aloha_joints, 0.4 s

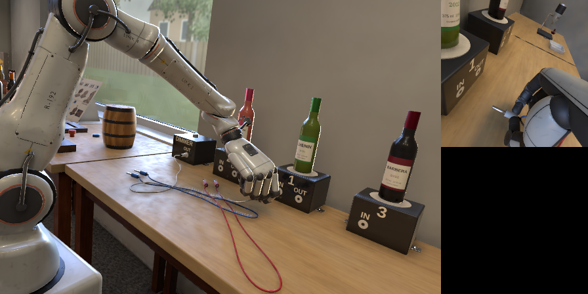R joints 11 12 108 -64 67 98, 589 -240 28, 20 -4 -98, -16 -99 1, 0, tips 24 53 154, 26 79 156, 10 64 89, -14 61 79, -31 60 72. Torso joints 339. Base. Camera -134 -574 348, 81 55 -21, 58 -80 13
[0.197, 0.207, 1.880, -1.117, 1.169, 1.716, 0.00, 0.024, 0.053, 0.154, 0.026, 0.079, 0.156, 0.010, 0.064, 0.089, -0.014, 0.061, 0.079, -0.031, 0.060, 0.072, 0.339, 0.000, 0.000, 0.000]

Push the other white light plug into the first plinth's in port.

[0.189, 0.315, 1.731, -1.108, 1.251, 1.666, 0.00, 0.028, 0.073, 0.143, 0.030, 0.060, 0.144, 0.009, 0.064, 0.089, -0.014, 0.062, 0.079, -0.030, 0.059, 0.072, 0.339, 0.000, 0.000, 0.000]
